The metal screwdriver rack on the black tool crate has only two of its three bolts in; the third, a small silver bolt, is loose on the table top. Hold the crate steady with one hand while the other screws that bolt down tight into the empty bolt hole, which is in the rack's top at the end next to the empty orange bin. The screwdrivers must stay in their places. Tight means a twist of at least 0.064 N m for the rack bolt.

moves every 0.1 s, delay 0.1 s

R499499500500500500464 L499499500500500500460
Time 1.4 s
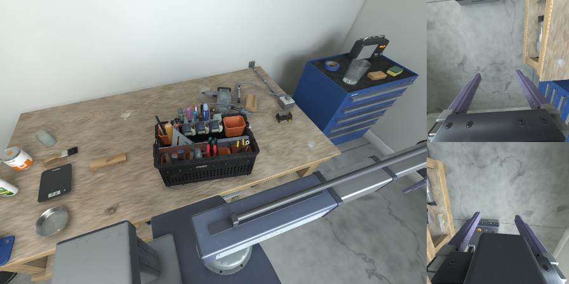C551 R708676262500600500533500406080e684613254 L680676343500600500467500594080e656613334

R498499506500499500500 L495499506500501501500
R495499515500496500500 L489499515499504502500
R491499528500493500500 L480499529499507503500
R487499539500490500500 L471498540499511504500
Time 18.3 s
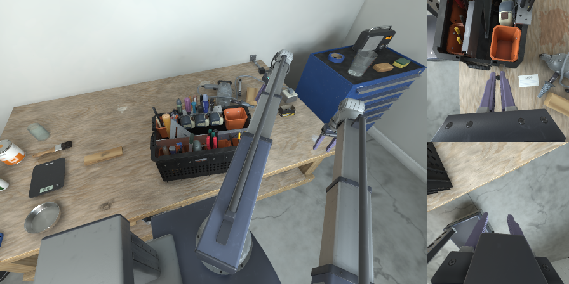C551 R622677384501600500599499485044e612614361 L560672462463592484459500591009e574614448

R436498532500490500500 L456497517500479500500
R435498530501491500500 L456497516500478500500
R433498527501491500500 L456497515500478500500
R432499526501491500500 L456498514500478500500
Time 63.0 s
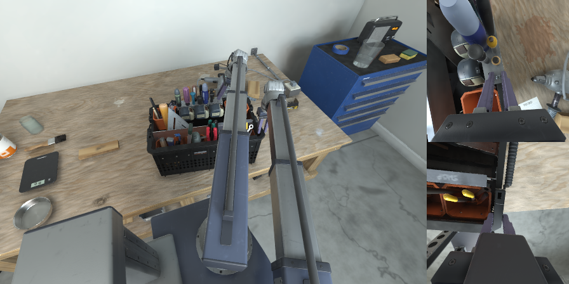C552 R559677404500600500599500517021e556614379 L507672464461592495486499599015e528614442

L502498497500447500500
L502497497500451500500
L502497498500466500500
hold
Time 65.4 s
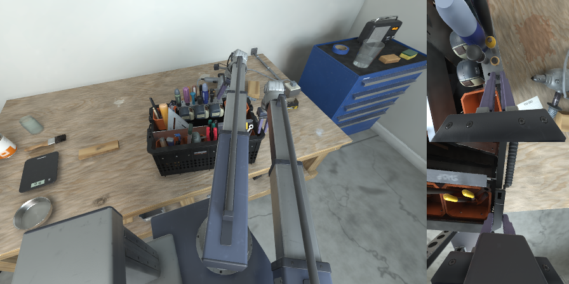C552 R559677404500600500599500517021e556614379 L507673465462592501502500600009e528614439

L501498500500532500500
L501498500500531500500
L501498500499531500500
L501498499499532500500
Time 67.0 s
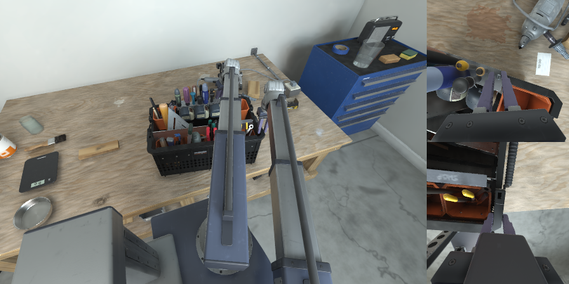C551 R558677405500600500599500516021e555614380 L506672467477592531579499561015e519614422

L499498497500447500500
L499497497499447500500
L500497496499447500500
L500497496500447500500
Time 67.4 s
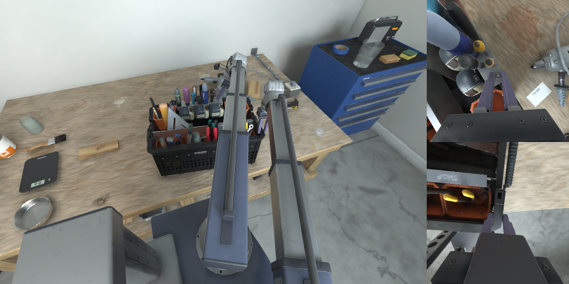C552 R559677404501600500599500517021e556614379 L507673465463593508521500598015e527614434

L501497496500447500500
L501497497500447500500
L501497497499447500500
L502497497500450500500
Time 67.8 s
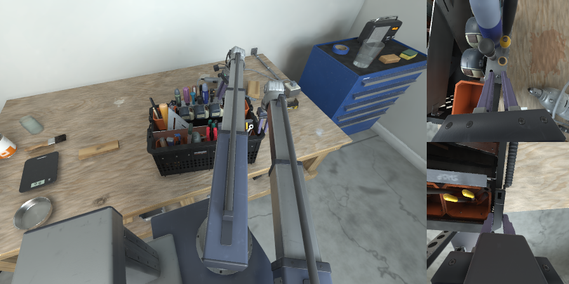C552 R559677404500600500599500517021e556614379 L507673464466593483454500589015e526614449

L502497498500467500500
L501497498500485500500
hold
hold
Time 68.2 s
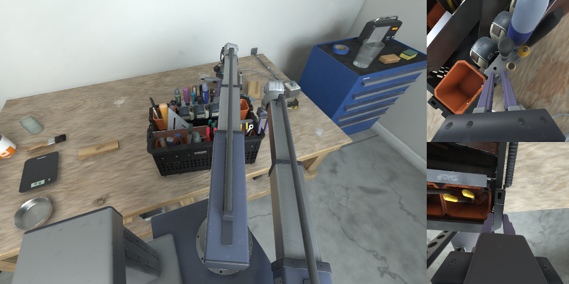C551 R561675407500600500599500517021e559612382 L509670466478592469418500558015e522612460

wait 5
L501497500500500500497
L501497500500502500500
L500497500500511500500
L499497500500522500500
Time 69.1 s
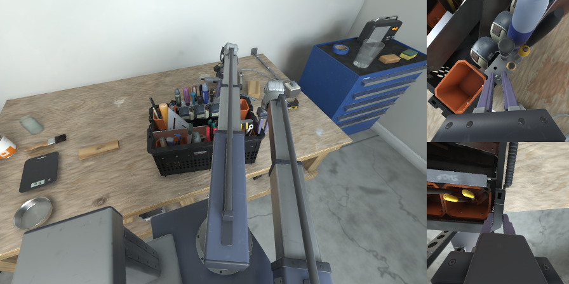C552 R559677404500600500599500517021e556614379 L507673463478592469419500559015e520614457

L499497500501530500500
R501498499 L499497501501532500497
L499497501501532500500
L500497501500531500500
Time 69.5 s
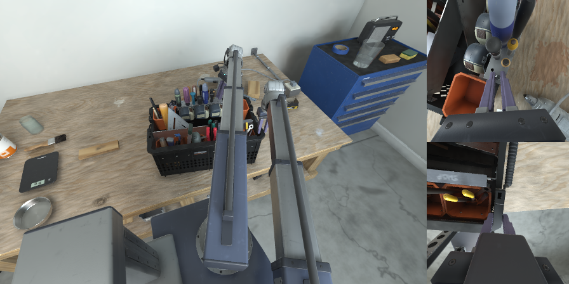C552 R559677404500600500599500517021e556614379 L507673464468592480447500585010e524614452

L500497501500532500497
L500497501500532500500
L500497501500532500500
L500497501500531500500
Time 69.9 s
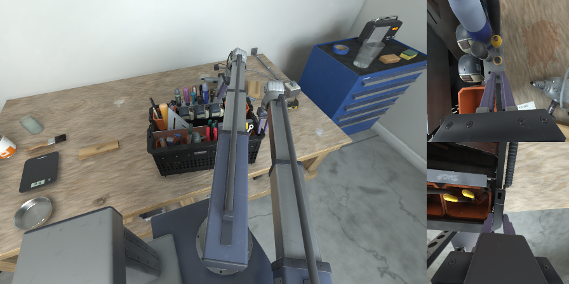C552 R556677406500600500599500516021e553613381 L504672467462592495487500599009e525613445

L500497501500531500500
L500497501500531500500
L501497500500532500500
L501497500500531500500
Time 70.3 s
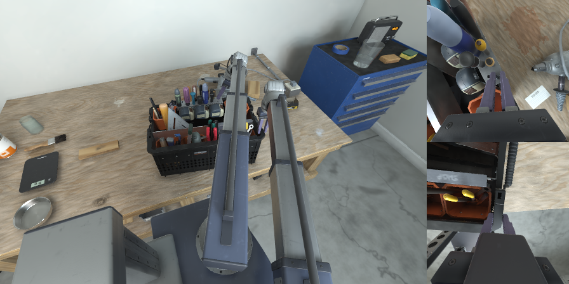C552 R556677406500600500599500516021e553613381 L504672467463592511528500596009e524613436

L501497500500531500500
L501497500500531500500
L501497500500531500500
L501497500500532500500
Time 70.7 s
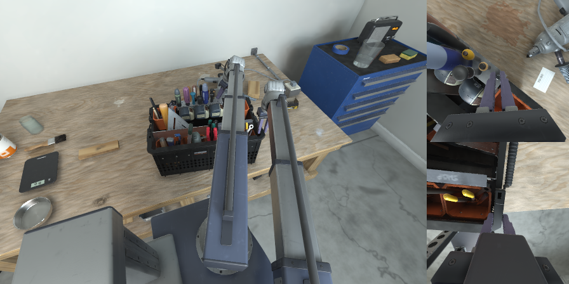C552 R556677406500600500599500516021e554613381 L504672468471592525564500577009e521613428

L502497500500532500500
L502497500500530500506
L501497499500519500500
L501497499500509501500
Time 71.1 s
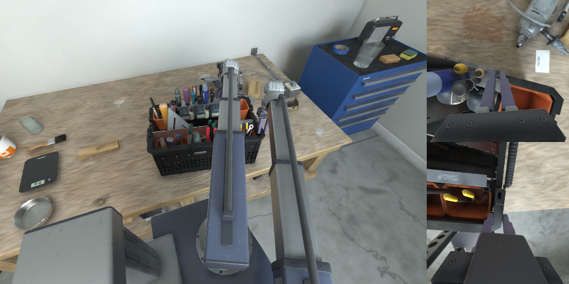C552 R556677406500600500599500516021e554613381 L505672468483593534589499545009e515613421

hold
L501497499500497500500
L499498498500480500500
L498498497500462500500
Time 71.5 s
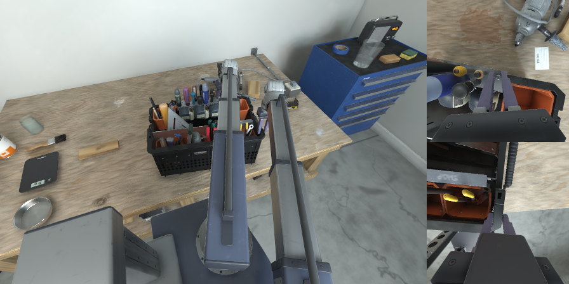C552 R556677406500600500599500516021e554613381 L505672468483592534590500544015e514613421

L499498497500450500500
L498497497500447500500
L499497497500447500500
L499497497500447500500
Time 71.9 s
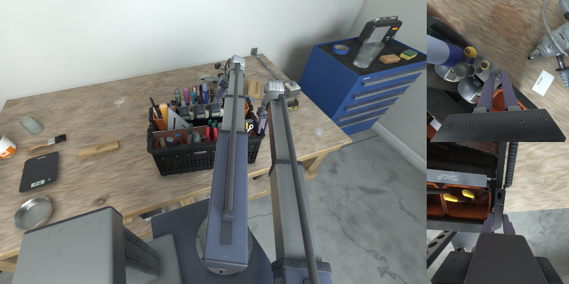C551 R558677405500600500599500516021e555614380 L506672466467593518546500589015e523614428

L500497497500447500500
L501497496499447500500
L501497496499447500500
L501497496500446500500
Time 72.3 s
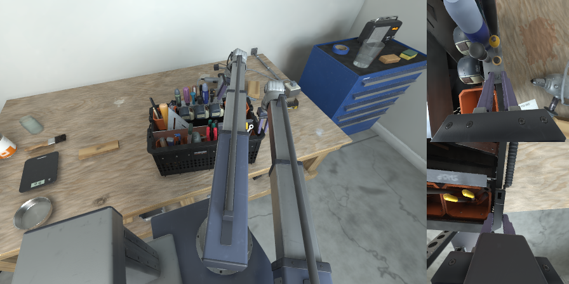C551 R558677405500600500599500516021e555614380 L506672465463593492478500598015e526614443

L501497497500447500500
L502497497500451500500
L502497498500467500500
L501497498500485500500
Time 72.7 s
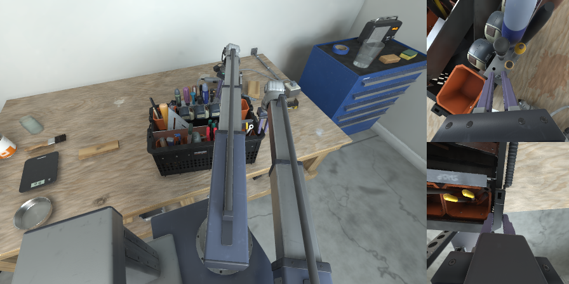C551 R558677405500600500599500516021e555614380 L506672464476592470422500563015e521614456

hold
hold
L501497500
hold
R500498500
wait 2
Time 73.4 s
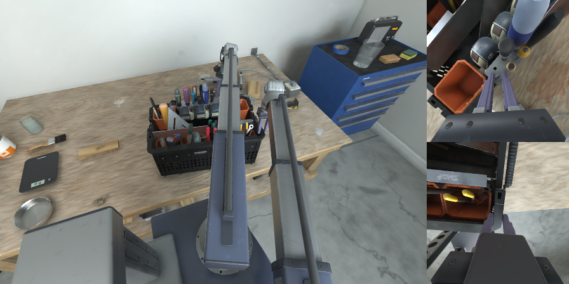C551 R558677405500600500599500516021e555614380 L506672464478592469418500558015e519614458

L501498499501501500497
L501498499501503500500
L500498499501512500500
L500497500500523500500
L499497501500530500500
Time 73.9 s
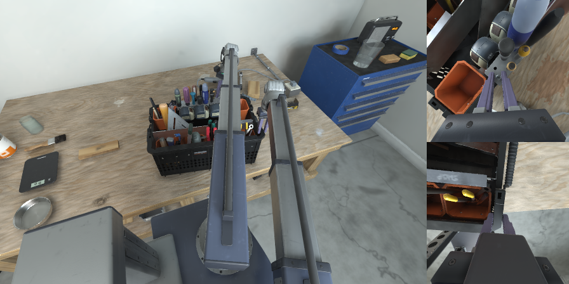C551 R558677405500600500599500516021e555614380 L506672464476593471422500562015e519614457

L499497501500531500497
L500498501500531500500
L500498501500532500497
L500498501500532500500
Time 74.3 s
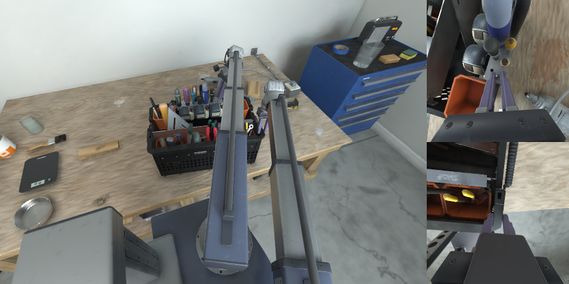C551 R558677405500600500599500516021e555614380 L506672465467593482452500588010e524614451

L500498501500532500500
L501498501500531500500
L501498501500531500500
L501498501500531500500
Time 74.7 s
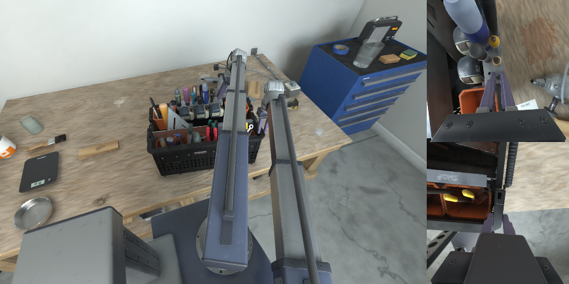C551 R558677405500600500599500516021e555614380 L506672466462593497493500600009e526614442

L501497501500532500500
L501497501500531500500
L502497500500531500500
L502497500500531500500
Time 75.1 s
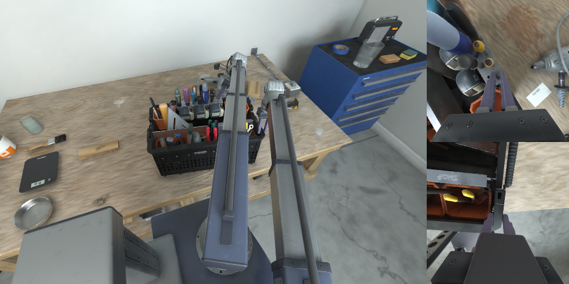C551 R558677405500600500599500516021e555614380 L506672466464593513534500594009e525614432

L502498500500532500500
L502498500500531500500
L502498500500532500500
L502498500500531500500
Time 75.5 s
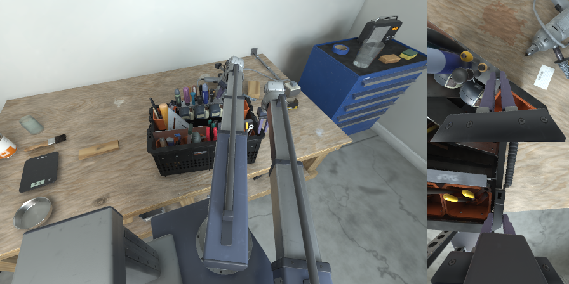C552 R556677406500600499599500516021e553613381 L504672468473592526569500572009e519613426

L502498499500529500506
L502498499500519500500
L501498499500509500500
hold
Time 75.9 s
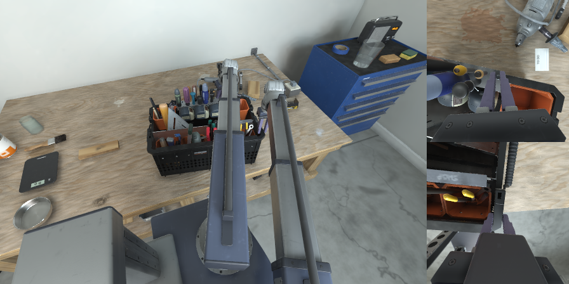C552 R556677406500600499599500516021e553613381 L505672468484592535590499543009e513613421

hold
hold
L500497499500497500500
L499498498500481500500
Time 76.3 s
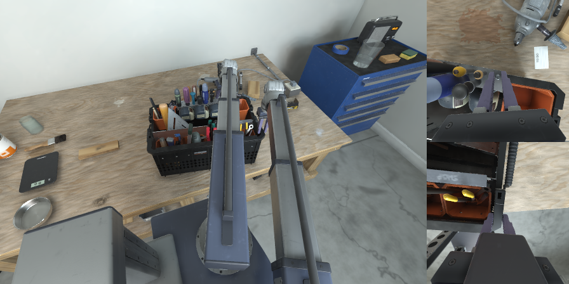C552 R556677406500600499599500516021e553613381 L505672468485593535591500541015e513613421

L499498498500462500500
L498497497500450500500
L498497497500447500500
L498497496500447500500
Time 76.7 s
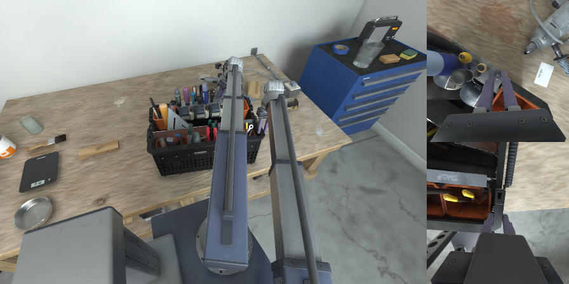C552 R559677404500600499599500517021e556614379 L507673466471593523561499579015e522614424

L499497497500447500500
L499497496500446500500
L501497496500447500500
L501497496499448500500
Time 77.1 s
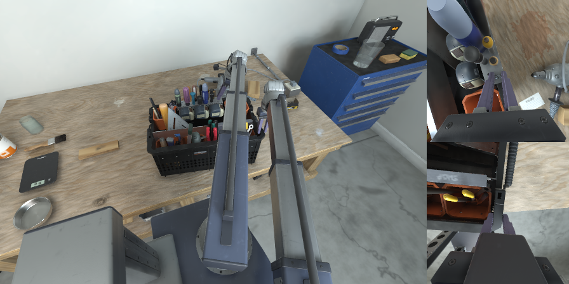C552 R556677406500600499599500516021e553613381 L504672467463593499496499600015e524613440

L501497497499448500500
L501497497500447500500
L501497497500450500500
L502497497500467500500
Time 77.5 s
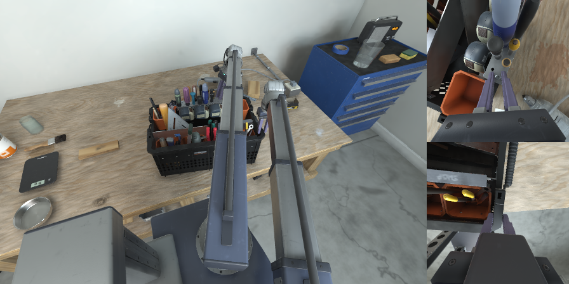C552 R556677406500600499599500516021e553613381 L504672466472593475432500574015e521613454

L501497499500486500500
hold
hold
hold
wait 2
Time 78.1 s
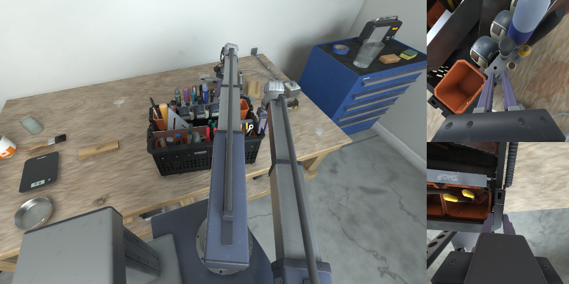C552 R556677406500600499599500516021e553613381 L505672466478593470419500559015e517613459

R500498499
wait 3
L499497498500499500497
L499497498500500500500
L499497498500510499500
L499497500500522499497
L499497500500530500500
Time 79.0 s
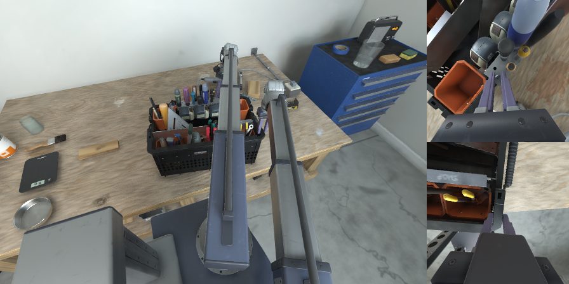C552 R556677406500600499599500516021e553613381 L504672465477593470421500561012e517613458

L499497500500532500497
L499497500500532500500
L500497500500531500500
L500497500500531500500
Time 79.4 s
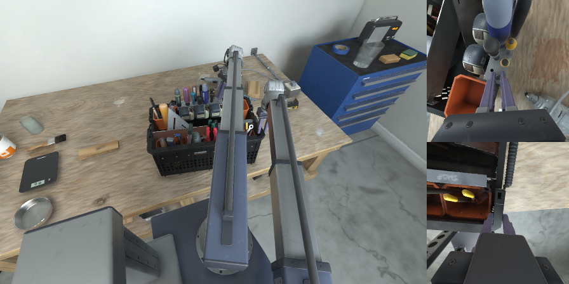C552 R556677406500600500599500516021e553613381 L504672466468593482452500587009e522613452

L500497500500532500500
L500497500500532500500
L500497500500532500500
L500497500500531500500
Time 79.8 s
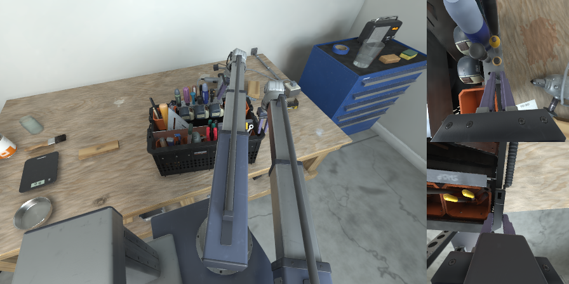C552 R556677406500600500599500516021e553613381 L504672467463593497491500600009e524613443

L501497500500531500500
L501497500500531500500
L501498500500531500500
L501498500499532500500
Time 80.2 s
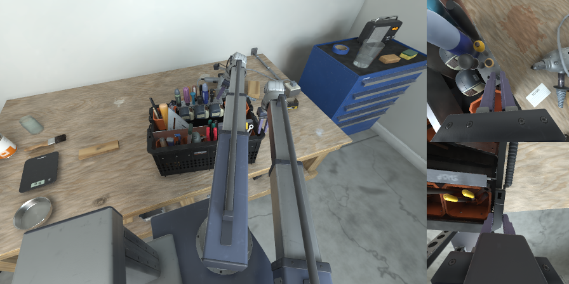C552 R556677406500600500599500516021e553613381 L504672467465593513532499595009e523613434

L501498499499532500500
L501498499500532500500
L501498499500531500500
L502498499500531500500
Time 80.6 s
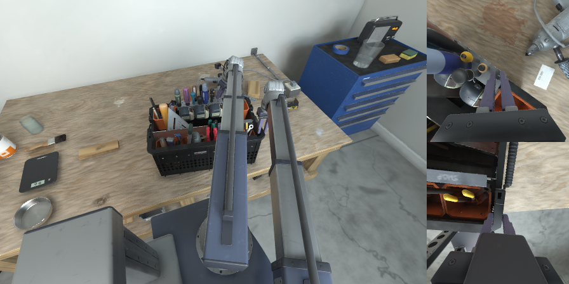C552 R556677406500600500599500516021e553613381 L504672468473593526569500573009e519613426

L502498498500529500506
L501498498500520500500
hold
hold
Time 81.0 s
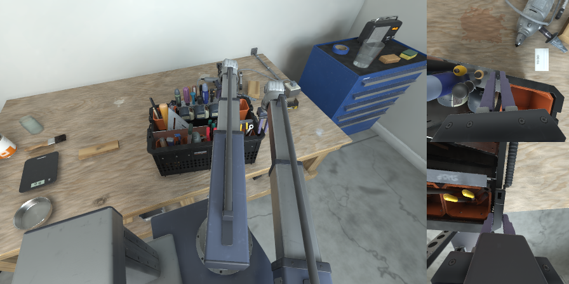C552 R556677406500600500599500516021e553613381 L505672468485593534590499543009e513613421

hold
hold
L500498499500497500500
L499498499500480500500
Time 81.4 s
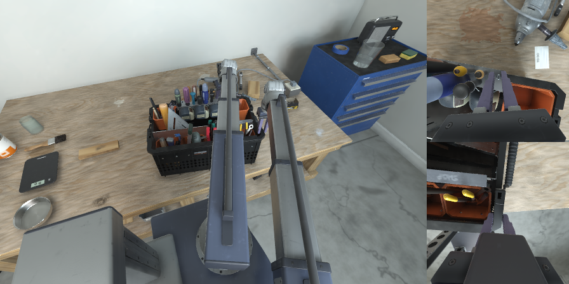C552 R559677404500600500599500517021e556614379 L507673466485593534591500542015e516614419

L499498498500462500500
L499497498500450500500
L498497497500447500500
L498497497500447500500
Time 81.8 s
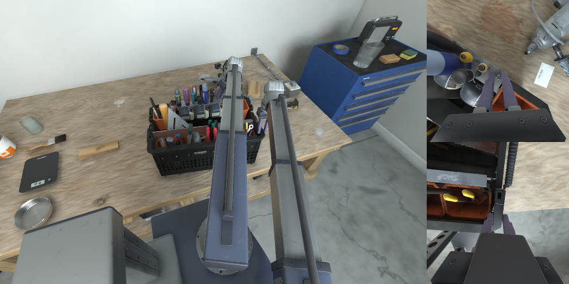C552 R559677404500600500599500517021e556614379 L507673465471593523560499580015e522614424

L499497496499447500500
L500497496499447500500
L500497496500447500500
L500497496500447500500
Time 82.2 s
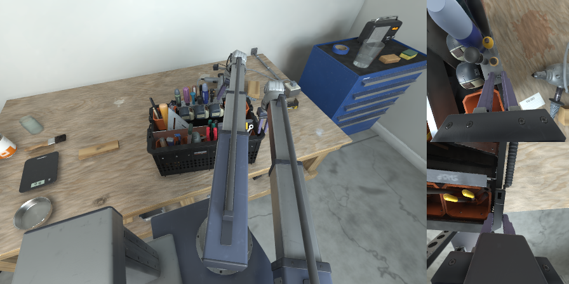C552 R556677406500600500599500516021e553613381 L504672467463593498495500600015e524613440

L501497496500447500500
L502497497499447500500
L502497497499451500500
L501497498500467500500
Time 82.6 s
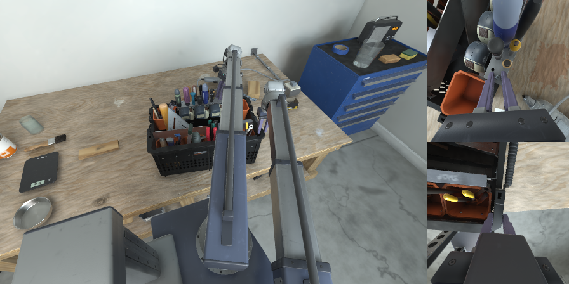C552 R556677406500600500599500516021e553613381 L504672466473593475432500573015e520613454

L500497498500485500500
hold
L501497499
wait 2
L500497500500500501497
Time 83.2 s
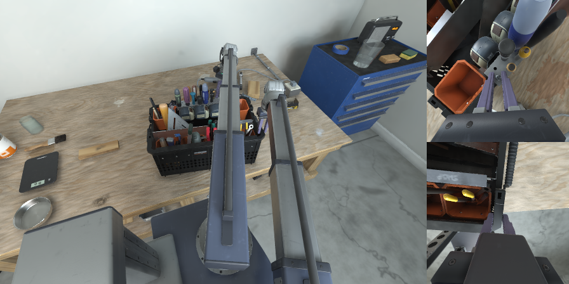C552 R556677406500600500599500516021e553613381 L504672465479593469418500558015e516613459

L501497500500502501500
L500497500500512500500
L500498500500523500500
L499497500501530500497
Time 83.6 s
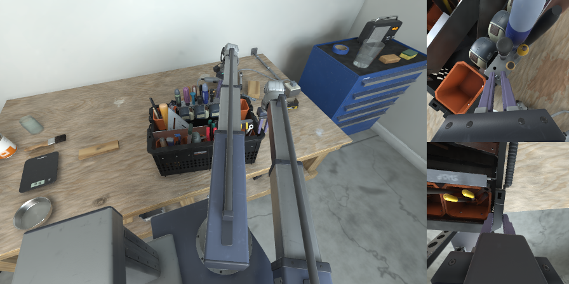C552 R556677406500600500599500516021e553613381 L504672466476593471424500565012e517613458

L499497500501531500500
L499497500500531500497
L499497500500532500500
L499497501500532500500
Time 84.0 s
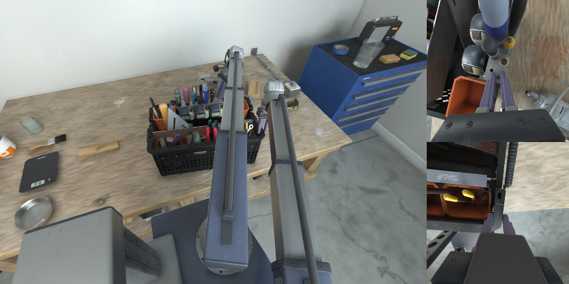C552 R559677404500600500599500517021e556614379 L507673464467593484456500590009e525614449

L500497501500532500500
L500497501500531500500
L500497501500531500500
L500497501500532500500
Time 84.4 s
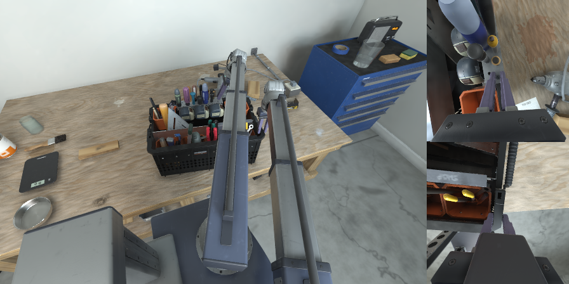C552 R556677406500600500599500516021e553613381 L504672467463593499497500600009e524613443

L500497501500532500500
L500497501500531500500
L501497500500531500500
L501497500500532500500
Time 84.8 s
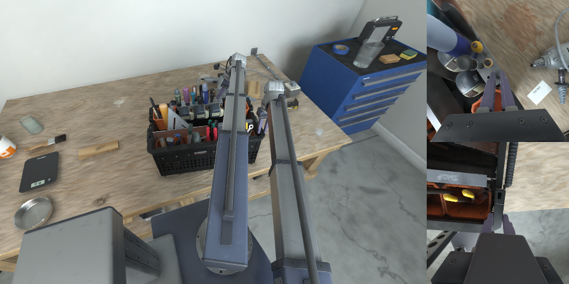C552 R559677404500600500599500517021e556614379 L507673465466593514538500593009e526614432

L501497500500531501500
L501497500499531501500
L501497500499531501500
L501498500500532500500
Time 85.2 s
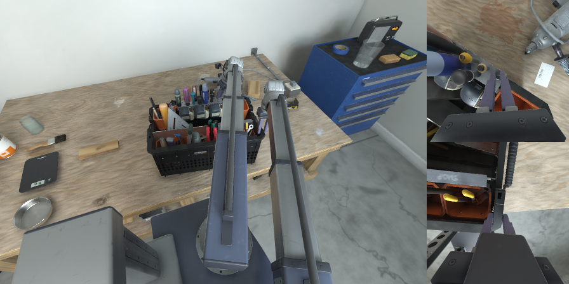C552 R556677406500600500599500516021e553613381 L504672468474593527572500569009e519613426

L501498500500530500506
L501498499500520500500
hold
hold
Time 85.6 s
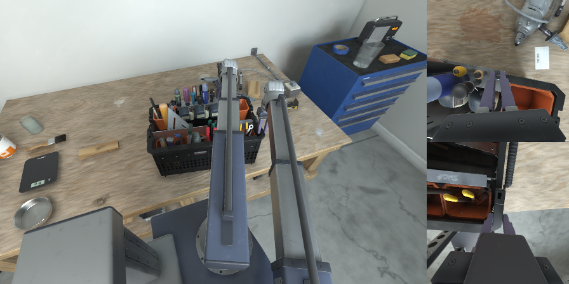C552 R559677404500600500599500517021e556614379 L507673466484593534591500542014e516614419

L500497499500497500500
L500498499500481500500
L499498498500462500500
L499497498500450500500
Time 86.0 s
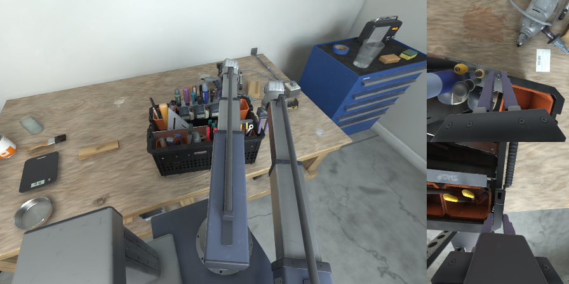C552 R556677406500600500599500516021e553613381 L505672468480593531584500554015e514613422

L498497497500448500500
L498497496500447500500
L499497496500446500500
L499497496500447501500
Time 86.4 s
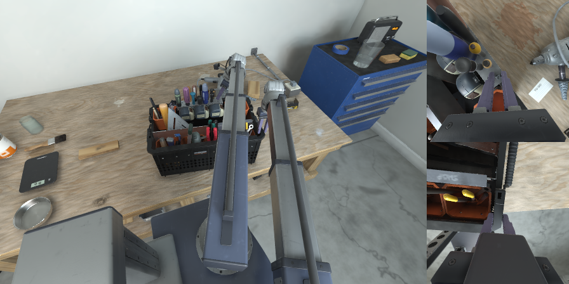C552 R559677404500600500599500517021e556614379 L507673465465593511530500595015e525614431

L500497496500447500500
L501497496500447500500
L501497496500447500500
L501497497500447500500
